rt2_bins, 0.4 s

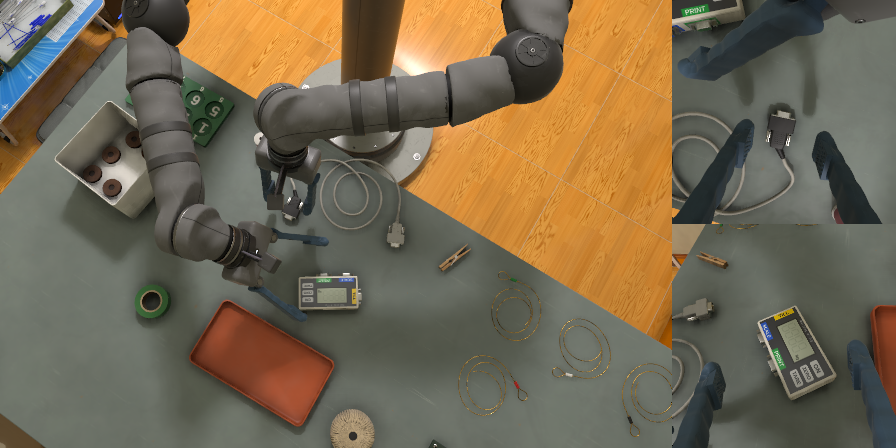R 708 -3 64, 5 70 -71, 100 -8 0, 124. L 569 -69 61, 20 -3 -98, -15 -99 0, 62. Camera 826 69 989, -24 -5 -97, -19 98 0

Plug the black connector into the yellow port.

0 128 130 104 128 128 126 51 129 129 113 128 128 121 128
